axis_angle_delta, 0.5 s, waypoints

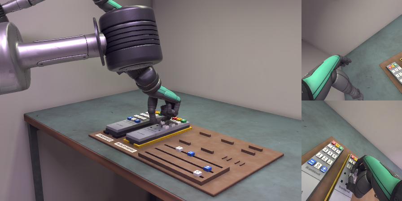R 642 -133 42, 0 1 -100, 100 -4 0, 3, tips 18 33 107, 18 57 108, 7 44 65, -10 41 58, -22 41 52. L 701 126 280, 0 0 -100, -100 0 0, 96, tips 15 12 123, 21 -106 124, 4 -106 125, -13 -107 122, -28 -104 102. Base. Camera -55 -800 378, 67 69 -26, 71 -70 -1

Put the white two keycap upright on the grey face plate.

right position: 0.0 -0.1 -0.2; rotation: 0.07 0.79 0.61 0.4; gripper: 0.0; thumb: 0.0 0.4 -0.2; index: 0.1 -0.5 -0.2; middle: 0.0 0.0 0.1; ring: 0.0 0.0 0.0; little: 0.1 -0.1 0.1
left position: 0.0 0.0 0.0
base: 0.0 0.0 0.0
